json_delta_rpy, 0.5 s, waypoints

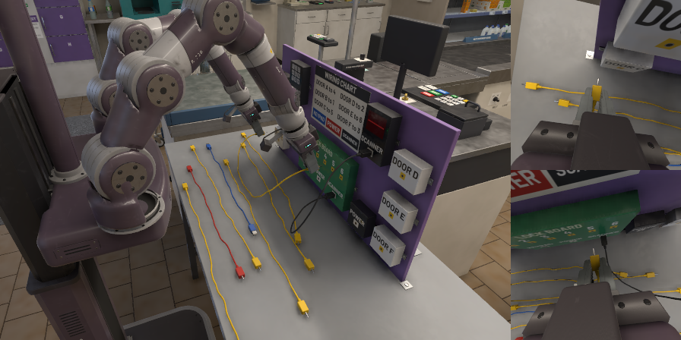R 539 -78 1040, 42 0 -91, -1 -100 0, 16. L 551 339 951, 42 0 -91, -1 -100 -1, 16. Base. Camera 107 -747 1537, 31 78 -55, 93 -37 0

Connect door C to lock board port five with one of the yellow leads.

{"right": {"position": {"x": 22.5, "y": -2.1, "z": -18.3}, "grip": 0.00}, "left": {"position": {"x": 17.9, "y": -40.9, "z": -17.2}, "grip": 0.00}, "base": {"forward": 0.1, "left": 0.0, "turn_left": 0.0}}
